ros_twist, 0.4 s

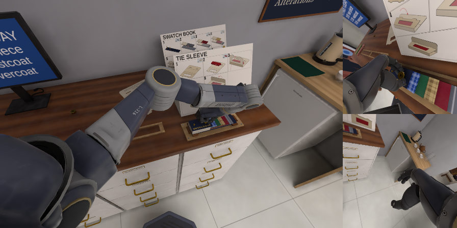R 251 -453 238, 0 0 -100, 99 -17 0, 63, tips 15 8 124, 24 85 125, 6 86 125, -10 40 66, -21 39 60. L 551 26 60, -1 0 -100, -7 -100 0, 18, tips 16 -32 124, 23 -65 125, 6 -65 125, -10 -40 61, -21 -40 55. Base. Head 21 50. Camera 107 25 606, 60 23 -77, 36 -93 0

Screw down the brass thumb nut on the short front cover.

right_twist: {linear: {x: -0.001, y: 0.001, z: 0.000}, angular: {x: 0.00, y: 0.00, z: 0.00}}
right_gripper: {position: 0.062}
right_thumb: {thumb_x: 0.000, thumb_y: 0.000, thumb_z: 0.000}
right_index: {index_x: 0.000, index_y: 0.000, index_z: 0.000}
right_middle: {middle_x: 0.000, middle_y: 0.000, middle_z: 0.000}
right_ring: {ring_x: 0.000, ring_y: 0.000, ring_z: 0.000}
right_little: {little_x: 0.000, little_y: 0.000, little_z: 0.000}
left_twist: {linear: {x: -0.002, y: 0.001, z: 0.000}, angular: {x: -0.02, y: 0.00, z: -2.02}}
left_gripper: {position: 0.003}
left_thumb: {thumb_x: 0.001, thumb_y: -0.012, thumb_z: -0.002}
left_index: {index_x: 0.000, index_y: 0.004, index_z: 0.000}
left_middle: {middle_x: 0.001, middle_y: 0.004, middle_z: 0.000}
left_ring: {ring_x: 0.000, ring_y: -0.002, ring_z: -0.010}
left_little: {little_x: -0.002, little_y: -0.001, little_z: -0.006}
cmd_vel: {linear: {x: 0.000, y: 0.000}, angular: {z: 0.000}}
head: {pan: 0.00, tilt: 0.00}
